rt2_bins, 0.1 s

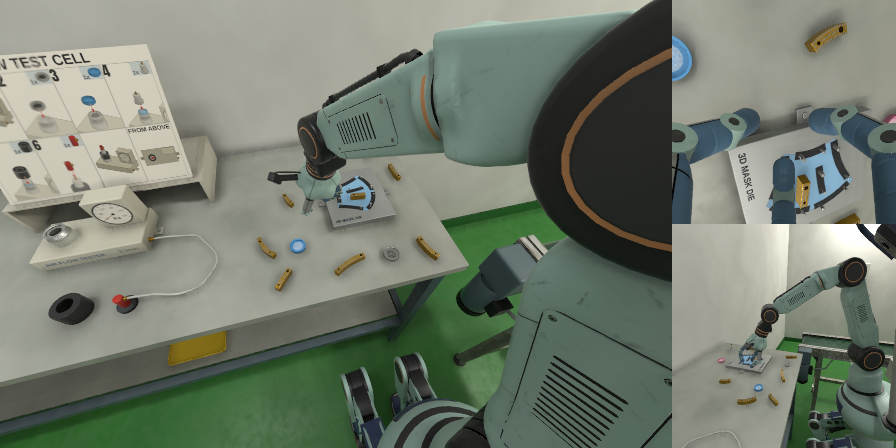R 494 141 916, 37 8 -92, 78 -57 26, 42, tips 0 -29 147, 25 15 146, -25 14 146. Base. Head -14 52. Camera 62 192 1364, 60 -15 -79, -24 -97 0

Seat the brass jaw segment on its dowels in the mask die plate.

0 121 148 128 131 142 112 180 128 128 128 128 128 128 128 128 128 128 128 128 128 128
